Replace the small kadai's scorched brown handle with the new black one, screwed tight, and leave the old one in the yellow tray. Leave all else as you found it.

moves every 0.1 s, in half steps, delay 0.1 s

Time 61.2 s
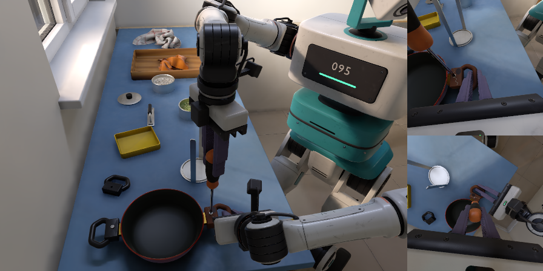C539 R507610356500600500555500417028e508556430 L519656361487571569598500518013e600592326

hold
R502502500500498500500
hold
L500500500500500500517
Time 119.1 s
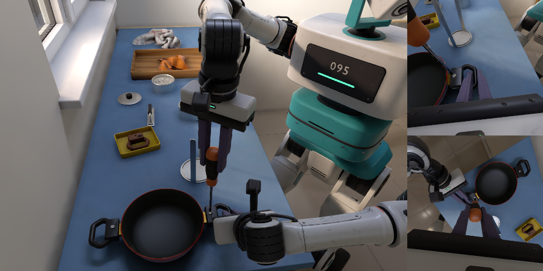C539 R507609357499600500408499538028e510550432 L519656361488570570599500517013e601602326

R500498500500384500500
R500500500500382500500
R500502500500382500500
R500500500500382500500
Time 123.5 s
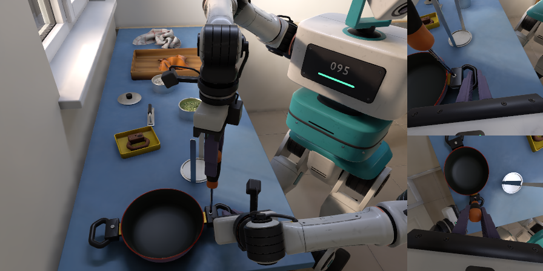C539 R507611357500600500539500592028e513545432 L519656361488571570599500517013e601602326

R500498500500572502500
R500494500502528502500
R500488500500480500500
R500492500500434500500
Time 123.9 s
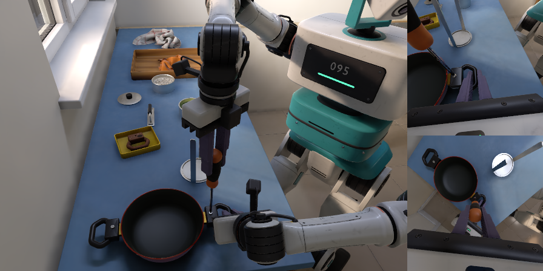C539 R507610357500600501570500571028e515544431 L519656361488570570599500517013e601602326

R500496500500400500500e494506501
R500500500500386500500
R500498500500384500500
R500500500500382500500
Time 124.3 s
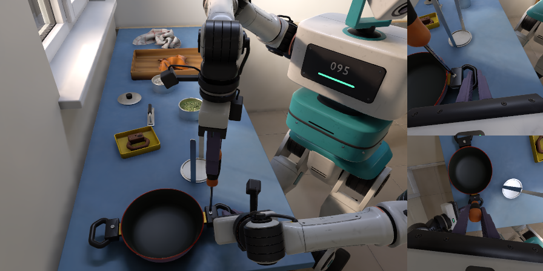C539 R507609357499600500504500600028e513545432 L519656361488571570599500517013e601602326

R500500500500382500500
R500500500500384500500
R500500500500384500500
R500500500500382500500
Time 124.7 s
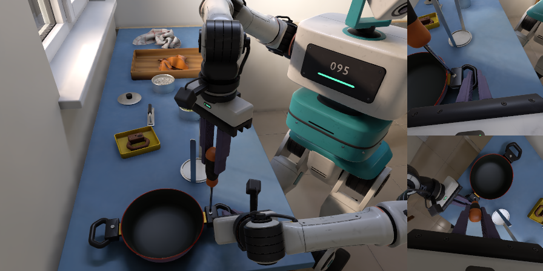C539 R507609357499600500425499567028e511548432 L519656361488571570599500517013e601602326

R500500500500382500500e494508501
R500498500500382500500
R502498500500382500500
R500500500500384500500
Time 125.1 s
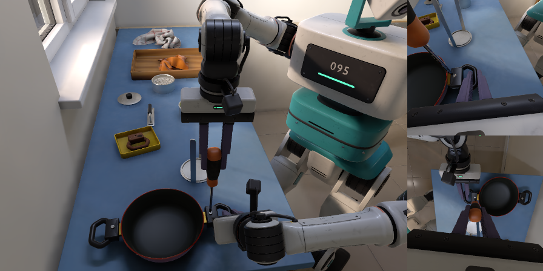C539 R507609357499600499401499484028e509551432 L519656361488571570599500517013e601602326

R500500500500384500500
R500500500502382500500
R500502500502382500500
R502500500500382500500
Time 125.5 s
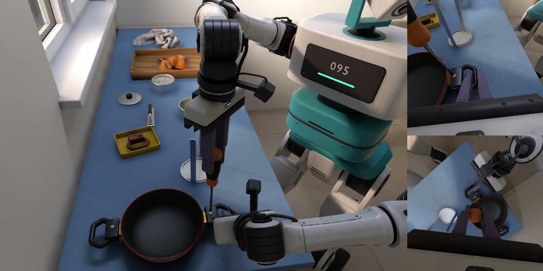C539 R507609357500600500450500414028e508554431 L519656361488571570599500517013e601602326

R500500502500382500500e498504500
R500500502500382500500
R500498500500384500500
R500500500500384500500
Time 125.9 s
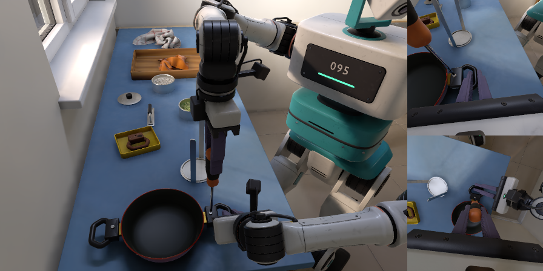C539 R507609357501600500535499406028e507556431 L519656361488571570599500517013e601602326

R500500500500392500500
R500500500500424502500
R500498500500458500500
R500500500500482500500
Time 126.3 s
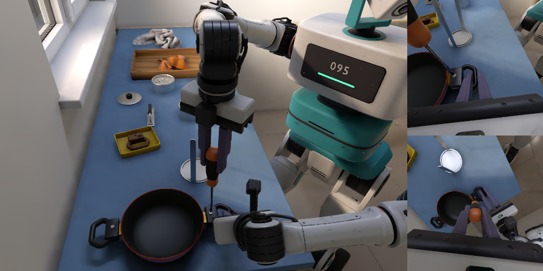C539 R507609357500600500586500449028e507558430 L519656361488571570599500517013e601602326

R500500500
hold
hold
R500502500
R500506500500502500500
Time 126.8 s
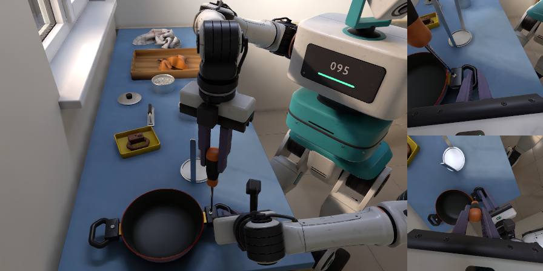C539 R507609357501600500588500453028e507558430 L519656361488571570599500517013e601602326

R500510500500508500500
R500510500500522500500
R500506500500556500500
R500506498500592498500
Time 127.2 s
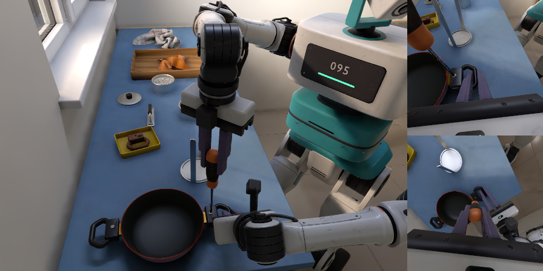C539 R507610357500600500581500441028e507558431 L519656361488571570599500517013e601602326

R500504498500610498500
R500504500500614500500e503488504
R502504500500614500500
R500504500500614500500
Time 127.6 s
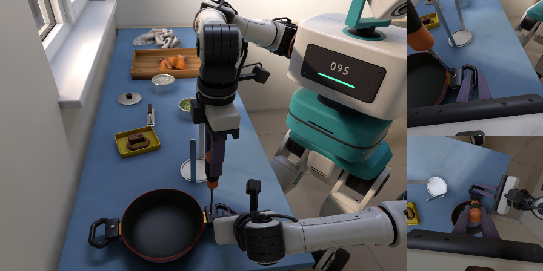C539 R507611357500600500513500401028e507557431 L519656361488571570599500517013e601602326

R500504498500616500500
R500504498500616500500
R500504500500616500500
R500504500498616500500e503484506
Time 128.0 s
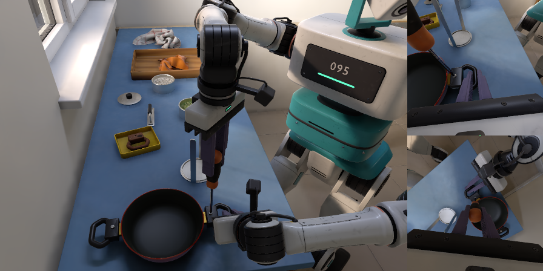C539 R507611357500600500433500426028e508555431 L519656361488571570599500517013e601602326

R500504500498616500500
R500504498500616500500
R500504498500614500500
R500504500500614500500
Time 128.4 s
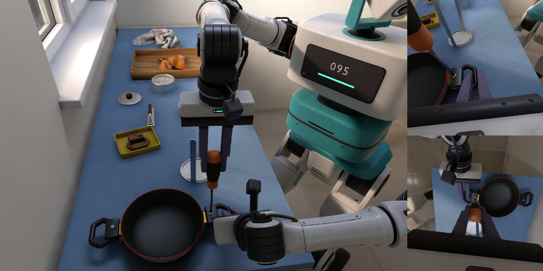C539 R507611357500600500400500503028e509552432 L519656361488571570599500517013e601602326

R500504500500616500500
R500504500500616500500
R500504500500616500500e510482500
R500504500500616500500
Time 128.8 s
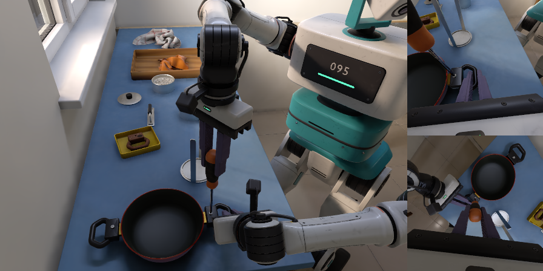C539 R507611357500600500437500578028e510550432 L519656361488571570599500517013e601602326

R500504500500614502500
R502504500500614502500
R500506500500616500500
R500504500500612500500
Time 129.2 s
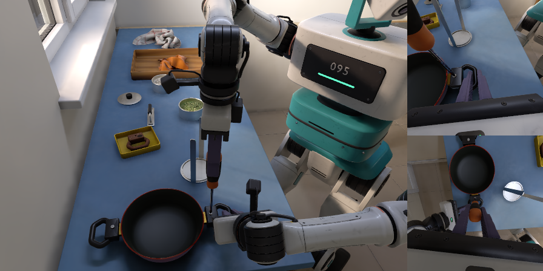C539 R507611357500600500519500598028e512546432 L519656361488571570599500517013e601602326

R500502500502596500500
R500498500502572500500
R500494500500528500500
R500488500500480500500
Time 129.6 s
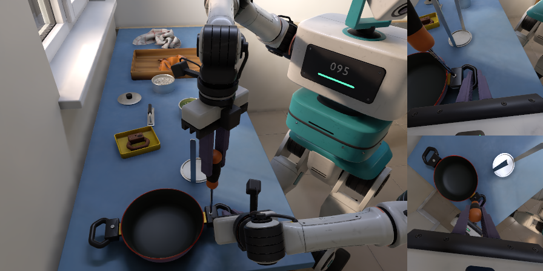C539 R507611357500600501573500569028e514544431 L519656361488571570599500517013e601602326

R500490500500434500500
R500496500500400500500e494506499
R500500500500386500500
R500500500500384500500
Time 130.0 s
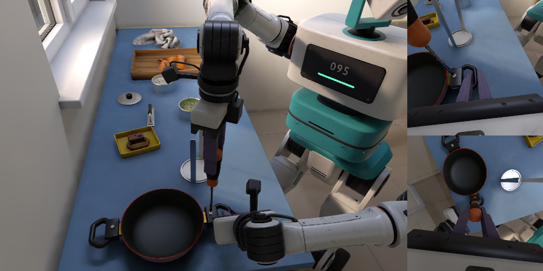C539 R507609357500600501526500597028e514545431 L519656361488571570599500517013e601602326

R500500500500384500500
R500500500498382500500
R500500500498382500500
R500498500500382500500
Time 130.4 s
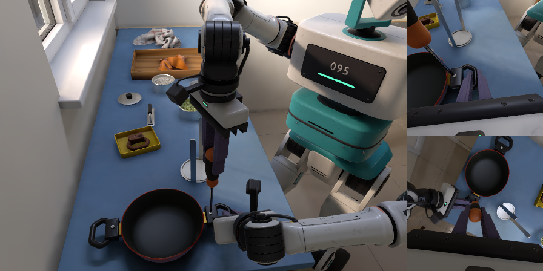C539 R507609357499600500442500581028e511548432 L519656361488571570599500517013e601602326

R502500500500384500500
R500500498500384500500e496508499
R500500500500382500500
R502500500500382500500
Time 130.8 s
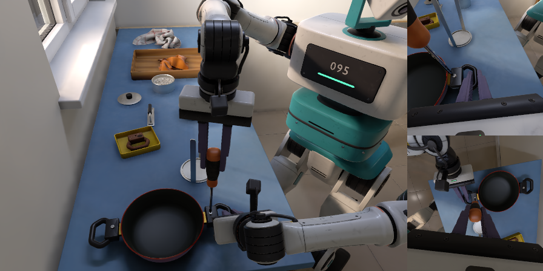C539 R507609357500600499400500507028e509551432 L519656361488571570599500517013e601602326

R500500500500382500500
R500498500500382500500
R500500500500382500500
R500500500500384500500
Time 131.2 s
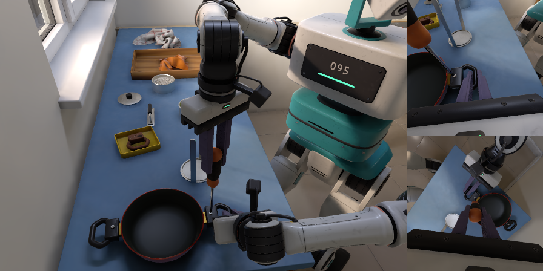C539 R507609357500600499432500426028e508554432 L519656361488571570599500517013e601602326

R500500500500384500500
R500500502500382500500
R500500502500382502500e502502498
R500500500500382502500 Le498492498
